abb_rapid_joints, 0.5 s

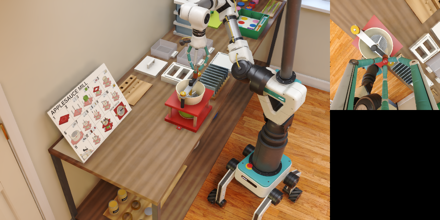R joints 58 134 -15 120 -45 101 -20, 277 -373 1048, -1 0 -100, -84 -54 0, 21, tips 0 -17 199, 15 8 199, -15 9 199. Torso joints 155. Base. Camera 1375 553 2119, -50 -53 -69, -73 69 0
MoveAbsJ [58.0,133.6,-14.7,120.3,-44.6,101.0,-19.9], vmax, fine, tool0;
g_MoveTo 21.5;
Set_thumb [0.0,-17.0,199.4];
Set_index [14.8,8.4,199.1];
Set_middle [-15.1,8.8,199.4];
Set_torso [155.2];
Set_base [0.0,0.0,0.0];

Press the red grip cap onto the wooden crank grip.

MoveAbsJ [58.4,133.3,-15.3,121.0,-44.9,100.5,-19.6], vmax, fine, tool0;
g_MoveTo 0.0;
Set_thumb [0.0,-8.6,198.2];
Set_index [7.6,4.2,197.5];
Set_middle [-6.5,3.9,197.3];
Set_base [-0.2,-0.1,0.0];
